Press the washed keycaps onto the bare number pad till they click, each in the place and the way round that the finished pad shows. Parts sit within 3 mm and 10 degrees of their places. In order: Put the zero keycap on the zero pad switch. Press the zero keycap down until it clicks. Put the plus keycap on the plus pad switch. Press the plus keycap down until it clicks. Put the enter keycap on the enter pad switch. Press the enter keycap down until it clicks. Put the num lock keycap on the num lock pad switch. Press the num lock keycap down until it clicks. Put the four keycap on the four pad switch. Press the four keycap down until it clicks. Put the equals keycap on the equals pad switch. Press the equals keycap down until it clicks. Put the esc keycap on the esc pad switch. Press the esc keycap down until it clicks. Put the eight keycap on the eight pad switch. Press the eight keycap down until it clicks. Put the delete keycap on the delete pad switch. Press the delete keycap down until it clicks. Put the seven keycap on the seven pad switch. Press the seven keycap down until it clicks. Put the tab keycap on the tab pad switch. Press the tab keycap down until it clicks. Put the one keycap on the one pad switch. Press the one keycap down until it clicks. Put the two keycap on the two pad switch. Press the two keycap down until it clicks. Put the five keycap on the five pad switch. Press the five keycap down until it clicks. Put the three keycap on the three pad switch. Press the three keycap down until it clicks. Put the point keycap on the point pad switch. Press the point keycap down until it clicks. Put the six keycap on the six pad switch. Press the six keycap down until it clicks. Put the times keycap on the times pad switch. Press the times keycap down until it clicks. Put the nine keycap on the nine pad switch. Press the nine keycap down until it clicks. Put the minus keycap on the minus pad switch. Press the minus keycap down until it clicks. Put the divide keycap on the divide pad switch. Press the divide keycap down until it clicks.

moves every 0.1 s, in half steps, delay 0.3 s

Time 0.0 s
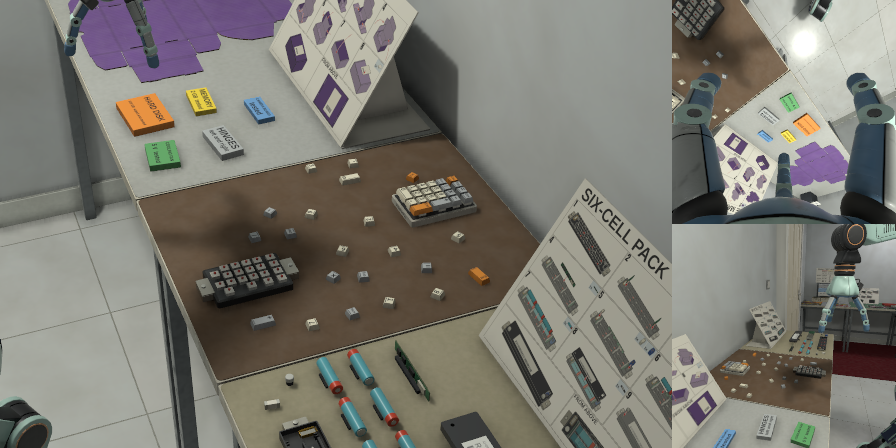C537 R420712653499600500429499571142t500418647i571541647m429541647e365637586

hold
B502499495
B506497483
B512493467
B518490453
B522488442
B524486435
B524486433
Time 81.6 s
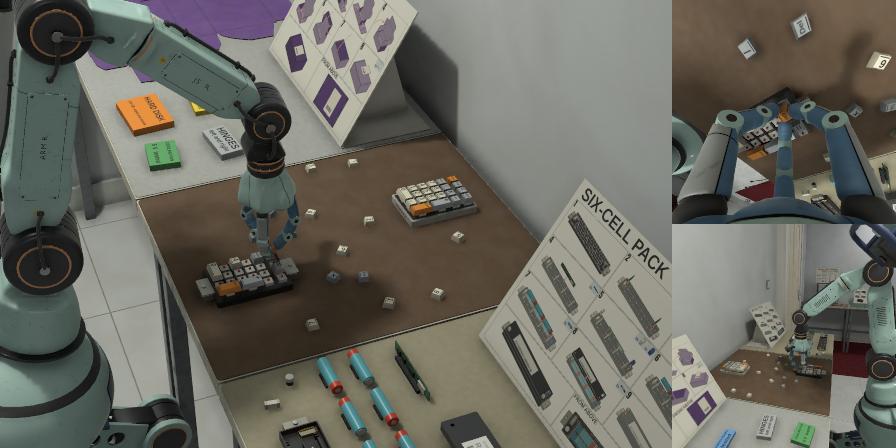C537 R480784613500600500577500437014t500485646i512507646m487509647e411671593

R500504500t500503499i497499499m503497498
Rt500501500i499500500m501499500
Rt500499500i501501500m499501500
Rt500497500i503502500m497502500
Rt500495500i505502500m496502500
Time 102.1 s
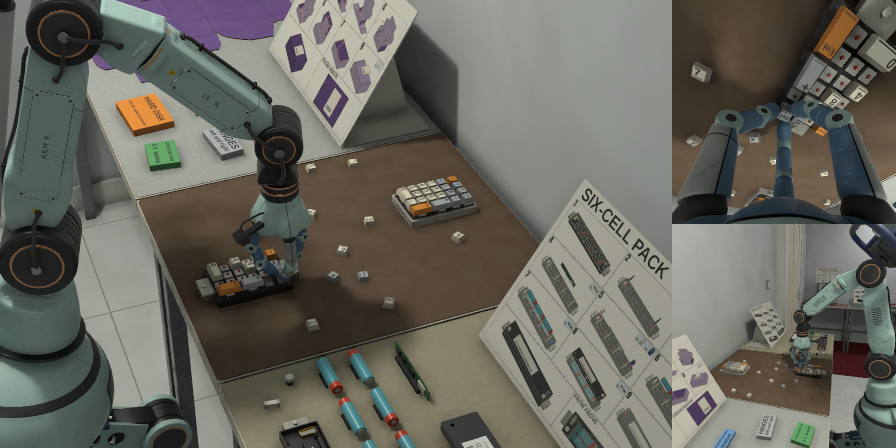C537 R486786599500600500465500594018t500485646i516509647m485508647e415672593

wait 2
R497490501t500504500i496497500m505497500
R496482503
R497486501t500504500i496497500m505497500
Rt500504501i495497500m505497500
Rt500504501i495497500m505497500
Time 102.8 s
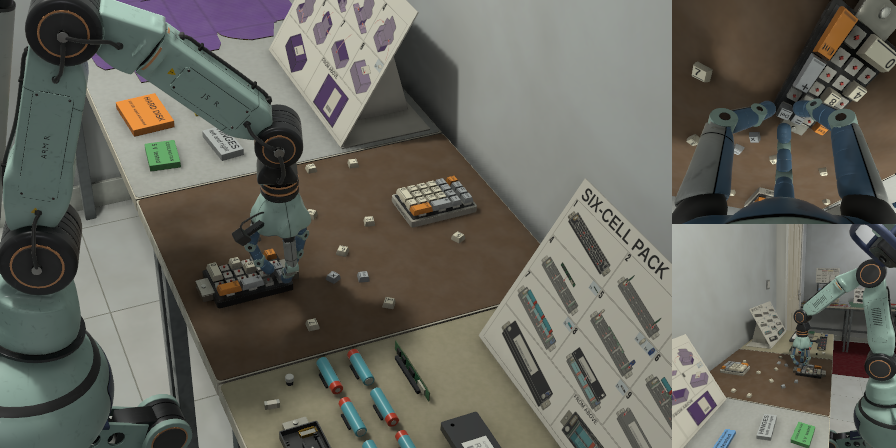C537 R486785599500600500465500594023t500481646i517510647m483510647e415672593

Rt500505500i495497500m505497500
Rt500506499i495497499m506497499
R500502500t500506499i495497499m506497499
R500506500t500505500i495497500
R500510500t500505500
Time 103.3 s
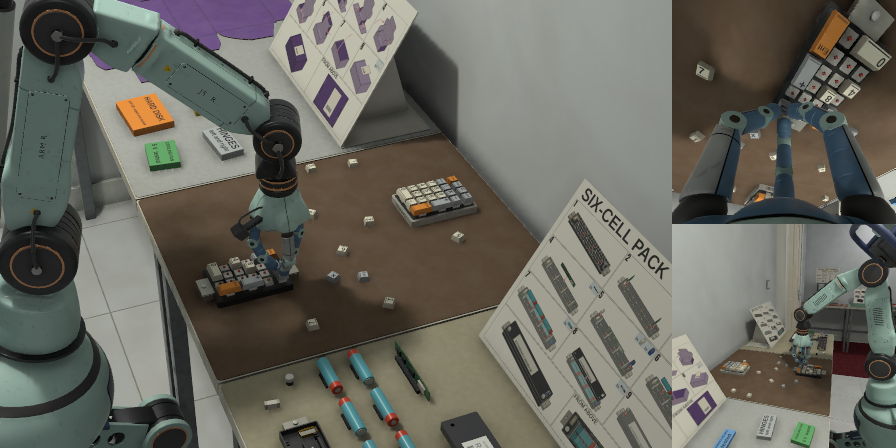C537 R485783599500600500465500594007t500488647i510506647m491506647e413672593

R500512500t500503499i496498498m505497498
R500516500t500505497i494497496m507495496
Rt500505497
hold
hold
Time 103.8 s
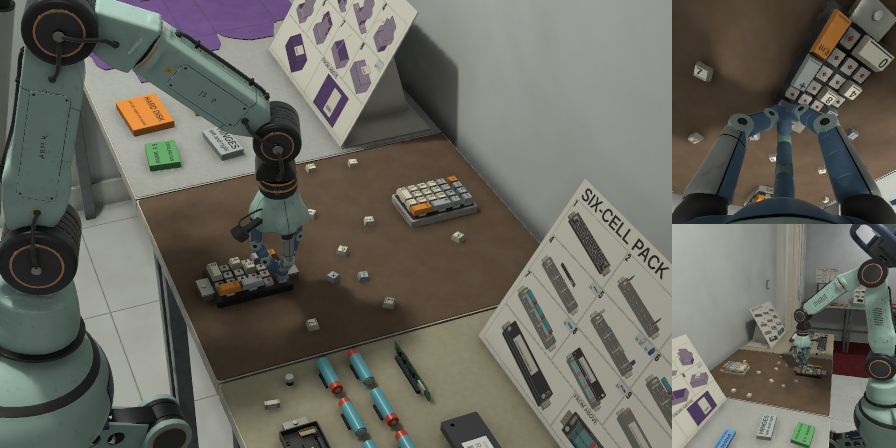C537 R485784599500600500465500594000t500492648i507504648m494504648e414672593

R498500499
R500488496
R507478483t500500499i498500499m501499499
R515476467t500491500i506504500m493504500
R530484446500502500500t500486500i511507500m487508500
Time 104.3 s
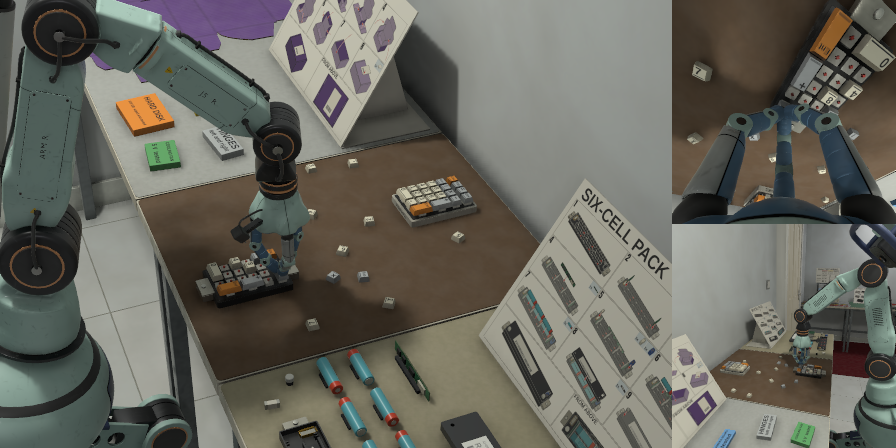C537 R485784599500600500465500594000t500493647i507504647m494504647e414672593

R537496427500504500500t500487500i511507500
R539506424m491505500
R537510427498502499500
R528512445
R517514464
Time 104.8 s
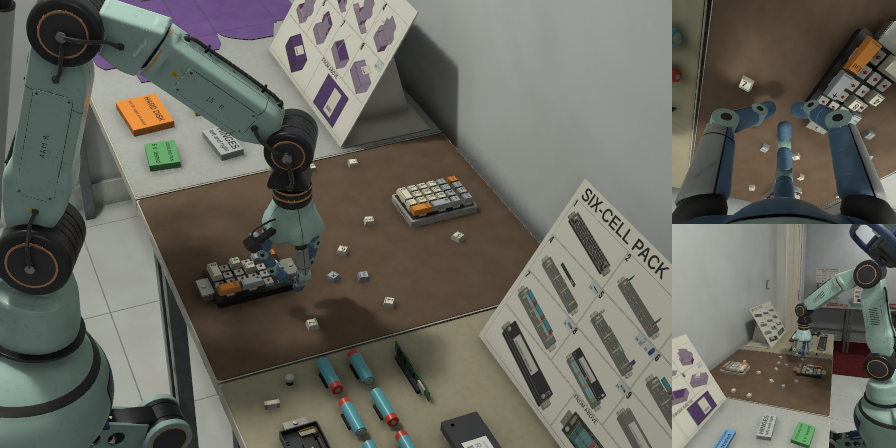C537 R492780586500600501467499594023t500479647i517510646m484510647e417672593

R510508482
hold
hold
hold
R499512502500502500500
